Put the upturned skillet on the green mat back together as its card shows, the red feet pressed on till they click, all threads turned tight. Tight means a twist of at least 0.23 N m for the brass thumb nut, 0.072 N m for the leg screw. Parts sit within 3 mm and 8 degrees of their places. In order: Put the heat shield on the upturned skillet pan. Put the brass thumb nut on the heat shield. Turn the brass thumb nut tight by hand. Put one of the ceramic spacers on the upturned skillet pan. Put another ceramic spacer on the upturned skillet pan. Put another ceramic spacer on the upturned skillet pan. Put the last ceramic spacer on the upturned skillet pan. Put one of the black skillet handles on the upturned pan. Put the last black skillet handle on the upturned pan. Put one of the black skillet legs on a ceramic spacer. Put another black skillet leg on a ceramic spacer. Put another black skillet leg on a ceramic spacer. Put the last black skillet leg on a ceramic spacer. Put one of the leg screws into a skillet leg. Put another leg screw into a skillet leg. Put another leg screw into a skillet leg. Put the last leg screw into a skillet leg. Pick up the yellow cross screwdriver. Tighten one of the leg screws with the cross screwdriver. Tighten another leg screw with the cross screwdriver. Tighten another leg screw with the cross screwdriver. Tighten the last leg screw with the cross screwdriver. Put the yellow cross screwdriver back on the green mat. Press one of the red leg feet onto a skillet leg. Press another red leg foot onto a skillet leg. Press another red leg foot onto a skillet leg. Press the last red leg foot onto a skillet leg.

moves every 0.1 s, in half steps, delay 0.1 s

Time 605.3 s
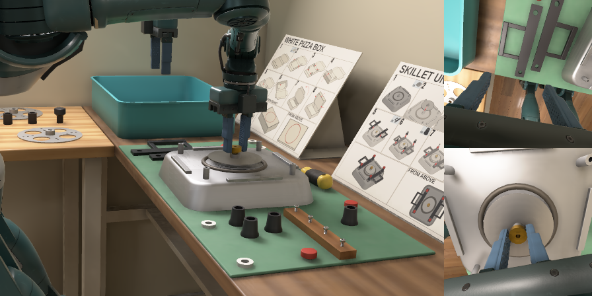C516 R508594589500600501591499541026e503514518 L462566652500600500536500407080e393515681

hold
hold
R500500500500500500510
hold
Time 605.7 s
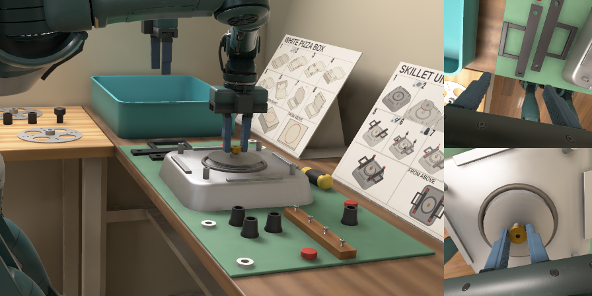C516 R508594589500600501595499530026e503513518 L462566652500600500536500407080e393515681

hold
hold
R500500500500490500500
R500500500500450500500
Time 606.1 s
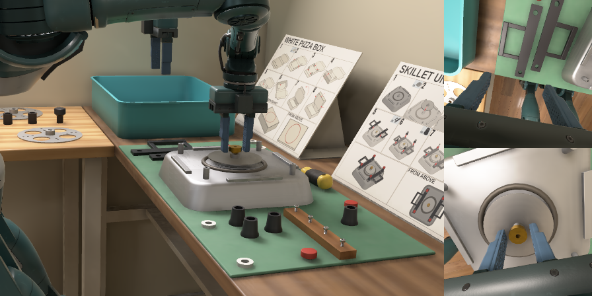C516 R508594589500600501596499530036e503513518 L462566652500600500536500407080e393515681

R501500499500408500500
R501500499500388500500
R500500500500382500500
R500500500500382500500
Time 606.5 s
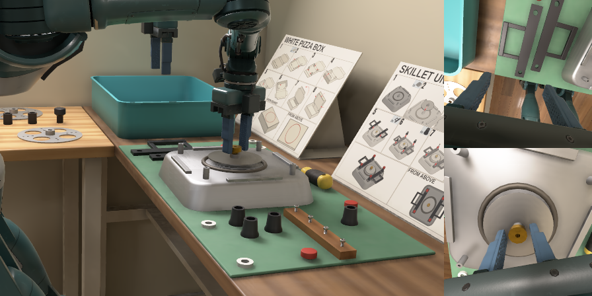C516 R508594589500600501565499576036e504515517 L462566652500600500536500407080e393515681

R500500500500384500500
R500500500500382500500
R500500500500382500500
R500500500500382500500e500500497
